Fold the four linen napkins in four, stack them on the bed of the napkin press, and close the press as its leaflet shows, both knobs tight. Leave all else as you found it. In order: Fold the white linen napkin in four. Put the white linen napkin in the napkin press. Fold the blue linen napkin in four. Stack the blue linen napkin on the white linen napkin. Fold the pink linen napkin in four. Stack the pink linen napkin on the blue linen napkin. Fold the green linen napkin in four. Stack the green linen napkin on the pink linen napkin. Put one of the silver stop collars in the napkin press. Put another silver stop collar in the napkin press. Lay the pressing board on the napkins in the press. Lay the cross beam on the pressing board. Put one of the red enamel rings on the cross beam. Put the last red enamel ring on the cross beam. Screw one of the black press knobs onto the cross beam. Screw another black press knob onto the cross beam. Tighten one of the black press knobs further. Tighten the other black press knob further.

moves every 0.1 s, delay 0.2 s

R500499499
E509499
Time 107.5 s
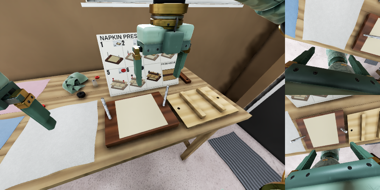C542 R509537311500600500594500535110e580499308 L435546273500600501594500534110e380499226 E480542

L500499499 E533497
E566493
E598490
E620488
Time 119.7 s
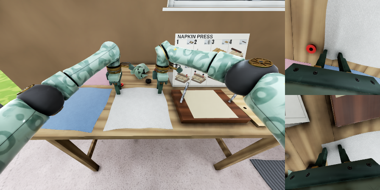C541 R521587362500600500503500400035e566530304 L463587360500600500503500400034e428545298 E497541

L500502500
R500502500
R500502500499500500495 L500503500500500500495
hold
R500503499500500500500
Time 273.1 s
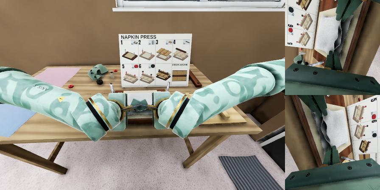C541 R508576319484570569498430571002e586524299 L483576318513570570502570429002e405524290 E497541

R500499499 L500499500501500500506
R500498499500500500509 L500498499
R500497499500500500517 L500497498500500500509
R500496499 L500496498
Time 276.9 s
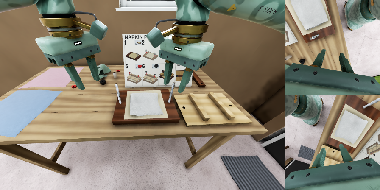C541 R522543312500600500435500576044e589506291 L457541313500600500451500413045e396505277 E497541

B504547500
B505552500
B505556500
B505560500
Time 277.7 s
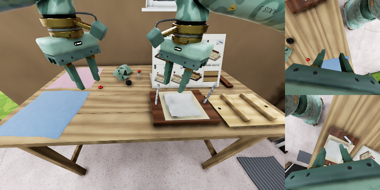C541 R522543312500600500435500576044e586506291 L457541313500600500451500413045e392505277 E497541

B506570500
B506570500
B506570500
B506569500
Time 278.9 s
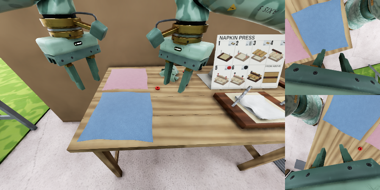C541 R522543312500600500435500576044e587506291 L457541313500600500451500413045e394505277 E497541

B503533500
B502527500
B502522500
B501515500
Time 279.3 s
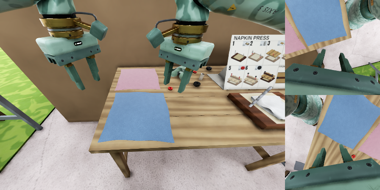C541 R522543312500600500435500576044e588506291 L457541313500600500451500413045e395505277 E497541

B501508500
hold
hold
hold
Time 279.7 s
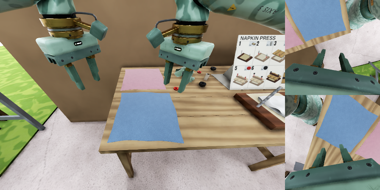C541 R522543312500600500435500576044e590506291 L457541313500600500451500413045e396505277 E497541

hold
R496500508500497500500 L509500495500504500500
R491500518500494500500 L519500491500508500500
R486502528500491500500 L529502488500511500500
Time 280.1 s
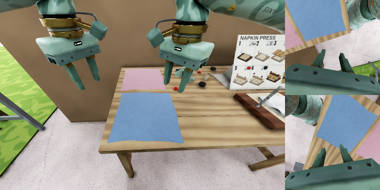C541 R522543313500600500434500576044e588506292 L457541313500600500450500413045e397505278 E497541

R483503534501488500500 L535504485500514500500
R483505535501487500500 L537506483500517500500
R484507533501487500500 L535507484500517500500
R484509532501486500500 L533509485500516499500
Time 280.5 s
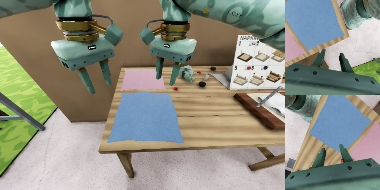C541 R515545326500600500424500565044e577511298 L471542307500600500434500425045e406504283 E497541

R485510530501486500500 L530512486500516499500
R486511527501487500500 L527513488500516499500
R488513525501487501500 L526514489500516500500
R489515523501486501500 L523516489500517500500
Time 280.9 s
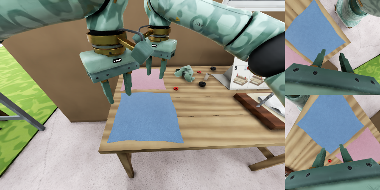C541 R508549339501600499412501548044e564517302 L485547301500600500417500444045e416508289 E497541

R490515520501487500500 L520517491500517499500
R491516517501487500500 L517519492500516499500
R493518514501487500500 L514520493500516500500
R495519510501487500500 L512520494500516500500
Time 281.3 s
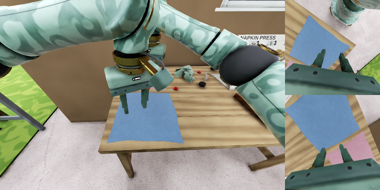C541 R503556349500600499404500529044e554525304 L495555297500600500406500467045e425515294 E497541

R495520508501487500500 L509521495500516500500e510528508
R497520505501487500500 L505522497500515500500e506528506
R498522503501489500500 L503524498500513499500e503527504
R499528501501494500500 L502529499500508499500e501529503
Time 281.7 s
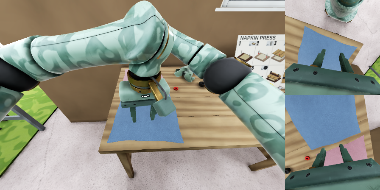C541 R501565354500600499400500509044e549532304 L500564295500600500400500491045e429526297 E497541

R500534500 L500534499e500531502
R501530500 L500530500e499527501
R500522499 L500523499e500520500
R500511499 L500512499e500510500
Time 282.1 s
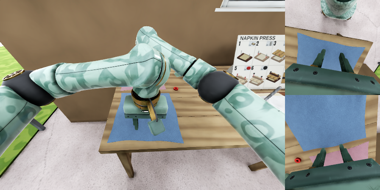C541 R501576354500600500400500501044e550540305 L500576295500600500400500501045e429537298 E497541

R500503499 Le500503500
hold
hold
R500502499 L500502499
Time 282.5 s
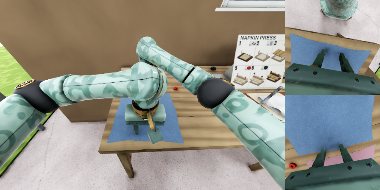C541 R501583354500600500400500501044e551544304 L500583295500600500400500501045e429542298 E497541

R500504499 L500505499
R500505499 L501505499500500501500
R500505499 L501505499
R500505499500500501500 L501506498
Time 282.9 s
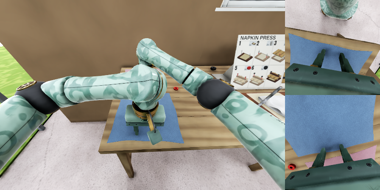C541 R501584354500600500400500501044e552545304 L501584295500600500400500501045e429543298 E497541

R499505500 L501506498
R500503500
R500501499 L500500500
hold
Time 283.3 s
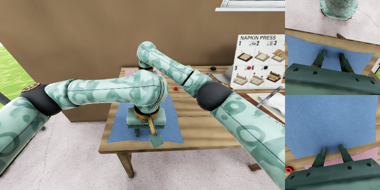C541 R501587354499600500400499501044e552547304 L501587294500600500400500501045e430545298 E497541

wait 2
R500500499 L500500499
R500502499 L500502499
L500503499
R500502500 L500502500
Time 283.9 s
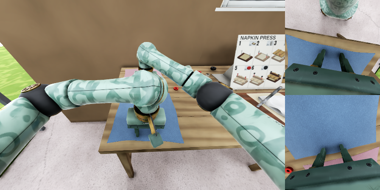C541 R501587354499600500400499501044e552547304 L501587294500600500400500501045e430545298 E497541

R500502500 L500502499
R500502499 L500502499
R500503499
hold
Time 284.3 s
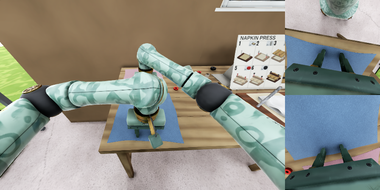C541 R501588354500600500400500501044e552548304 L501588295500600500400500501045e429546298 E497541

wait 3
R500502499499500500496 L500502500500500501495
hold
R500502500500500500497
hold
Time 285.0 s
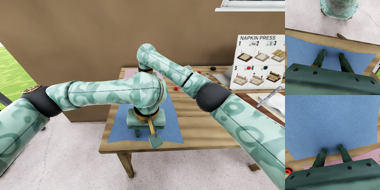C541 R501588354500600500400500501041e551548304 L501588295500600500400500501040e430546298 E497541

hold
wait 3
R500502500500500500503
hold
R500503499500500500497
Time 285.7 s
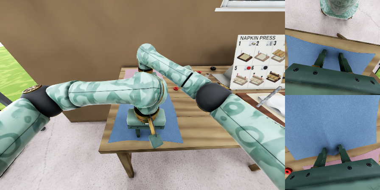C541 R501588354500600500400500501039e552548304 L501588295500600500400500501040e430546298 E497541

hold
R501502500
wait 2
R500503500
R500503500500500500503
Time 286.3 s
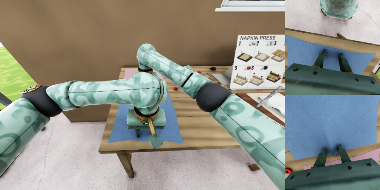C541 R501588354500600500400500501038e552548304 L501588295500600500400500501040e430546298 E497541

hold
R501502500
hold
L499503499
hold
R500503500 L500502499
hold
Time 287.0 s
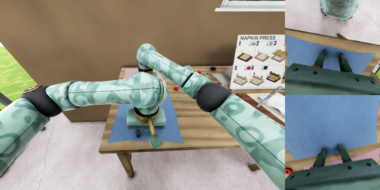C541 R501588354500600501400500501041e552548304 L501588295500600500400500501040e429546298 E497541

R501503500499500500497
R501502500499500500490
L499503500
R500502499500500500509
L500502500
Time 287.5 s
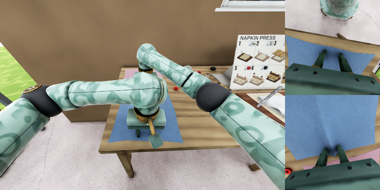C541 R501588354500600500400500501031e551548304 L501588295500600500400500501040e429546298 E497541

hold
R500503500
hold
R500502500500500500494 L499503500500500500494
hold
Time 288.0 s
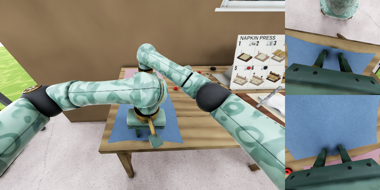C541 R501588354500600500400500501040e552548304 L501588295500600500400500501040e430546298 E497541

R500503500
L500502500
hold
hold
R500502500
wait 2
R500503500
hold
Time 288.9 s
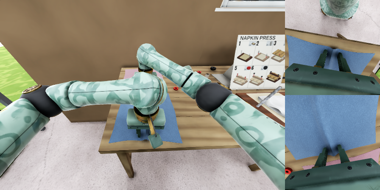C541 R501588354500600500400500501034e551548304 L501588295500600500400500501034e429546298 E497541

L499503500
R500502500
hold
R500503500 L500502500
hold
hold
hold
R500502500
L499503500
hold
R500503500
L500502500
hold
hold
hold
R500502500
L499503500
hold
R500503500 L500502500
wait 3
L499503500
R500502500
hold
R500503500
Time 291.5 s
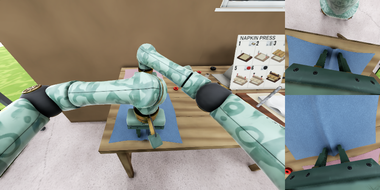C541 R501588354500600500400500501034e551548304 L501588295500600500400500501034e429546298 E497541

L500502500
hold
hold
R500502500
L499503500
hold
R500503500
L500502500
hold
hold
L499503500
R500502500
hold
R500503500500500500494 L500502500500500501494
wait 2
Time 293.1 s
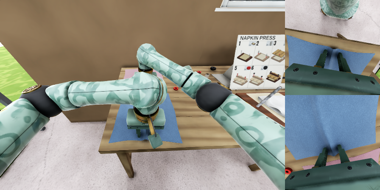C541 R501588354500600500400500501030e552548304 L501588295500600500400500501033e429546298 E497541

L499503499
R500502500500500500494 L499503499500500500494
hold
L500502500
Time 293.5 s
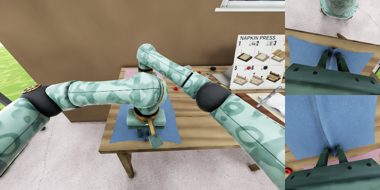C541 R501588354500600500400500501022e552548304 L501588295500600500400500501022e429546298 E497541

R500503500
hold
L500503500
hold
hold
L499502500
R500502500
hold
hold
R500503500 L500503500
hold
hold
L500502500
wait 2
R500502500
L500503500
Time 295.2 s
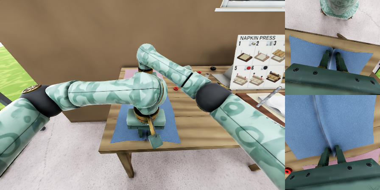C541 R501588354500600500400500501022e552548304 L501588295500600500400500501022e429546298 E497541

hold
R500503500
L500502500
hold
hold
hold
R500502500 L500503500
hold
hold
R500503499 L500502500
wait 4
R500502500
L500503500
R500503500
L500502500
hold
hold
L500503500
R500502500
hold
L500502500
R500503500
hold
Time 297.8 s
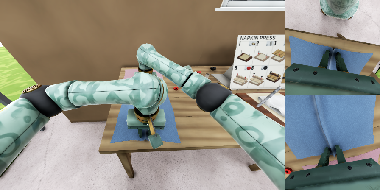C541 R501588354500600500400500501022e552548304 L501588295500600500400500501022e429545298 E497541

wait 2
L500503500
R500502500
R500502500499501500494 L500502500500500501494
R500503500
R501503499500500500500
L499503500
R500502500
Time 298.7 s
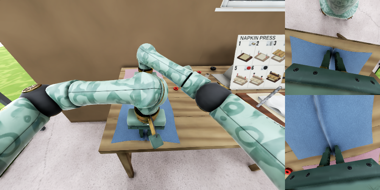C541 R501588354500600500400500501016e552548304 L501588295500600500400500501016e430545298 E497541

R500503500
L499502500
hold
hold
R500502500 L500503500
hold
hold
R500503500
L499502500
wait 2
L500503500
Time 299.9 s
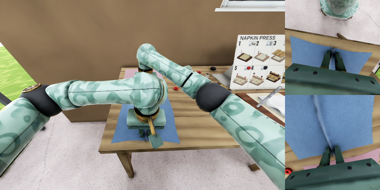C541 R501588354500600500400500501016e551548304 L501588295500600500400500501016e429545298 E497541

R500502500
hold
R500503500
hold
L499502500
hold
R500502500 L500503500
hold
hold
R500503500
L499502500
hold
hold
L500503500
R500502500
hold
R500503500
L499502500
hold
hold
R500502500 L500503500
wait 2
R500503500
L499502500
hold
L500503500
hold
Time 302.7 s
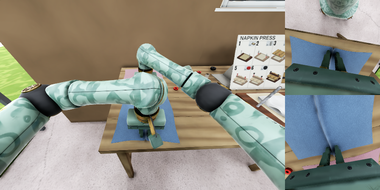C541 R501588354500600500400500501016e551548304 L501588295500600500400500501016e430545298 E497541

R501502500
hold
R500503500
hold
L499502500
R500503500500500500494 L499502500500500500494
L500503500
hold
R501502500
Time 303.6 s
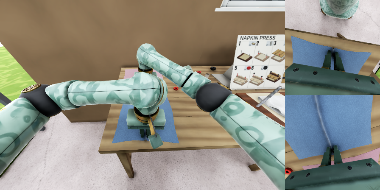C541 R501588354500600500400500501010e552548304 L501588295500600501400500501010e429545298 E497541

hold
R500503500
hold
L499502500
hold
hold
L500503499
R500502500
hold
hold
R500503500 L500502500
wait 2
L500503499
hold
R500502500
hold
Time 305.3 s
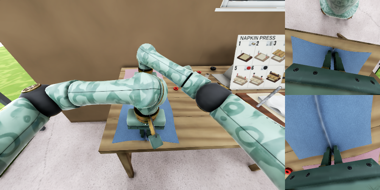C541 R501588354500600500400500501010e551548304 L501588295500600501400500501010e429545298 E497541

R500503500
L500502500
hold
hold
R500502500 L500503499
hold
hold
hold
R500503500 L500502500
hold
hold
L500503499
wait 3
R500502500 L499502500
hold
hold
L500503499
R501503500
hold
L500502500
hold
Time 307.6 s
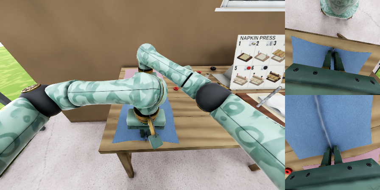C541 R501588354500600500400500501010e552548304 L501588295500600501400500501010e429545298 E497541

L500503499
R500502500
hold
R500503500
L500502500
hold
R500503500500500500495 L500503499499500500495
R500502500500500500495 L500503499499500500495
hold
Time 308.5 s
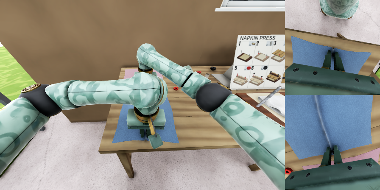C541 R501588354500600500400500501002e551548304 L501588295500600500400500501002e429545298 E497541

R501503500 L499502500
hold
hold
L500503500
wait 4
L500502500
hold
hold
L500503500
hold
hold
hold
L500502500
hold
hold
L500503500
hold
hold
hold
L500502500
hold
hold
L500503500
hold
